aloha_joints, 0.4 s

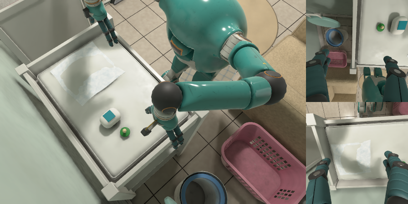R joints 153 73 -92 100 127 -101 -30, 437 -181 1133, 0 0 -100, 0 100 0, 126, tips 0 -75 146, 12 74 147, -12 74 147. L joints 156 73 -109 78 -57 102 -57, 523 281 1139, 0 0 -100, 0 -100 0, 126, tips 0 75 145, 12 -74 147, -12 -74 147. Torso joints 393. Camera 686 422 1837, -26 -30 -92, -76 65 0
[2.722, 1.274, -1.904, 1.364, -0.993, 1.782, -0.994, 1.00, 0.000, 0.075, 0.145, 0.012, -0.074, 0.147, -0.012, -0.074, 0.147, 2.666, 1.281, -1.610, 1.746, 2.208, -1.767, -0.528, 1.00, 0.000, -0.075, 0.146, 0.012, 0.074, 0.147, -0.012, 0.074, 0.147, 0.393]

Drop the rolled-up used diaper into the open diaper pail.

[2.706, 1.248, -1.898, 1.358, -0.988, 1.765, -0.979, 0.87, 0.000, 0.063, 0.146, 0.012, -0.062, 0.147, -0.012, -0.062, 0.147, 2.665, 1.282, -1.610, 1.746, 2.208, -1.768, -0.529, 1.00, 0.000, -0.075, 0.146, 0.012, 0.074, 0.147, -0.012, 0.074, 0.147, 0.393]
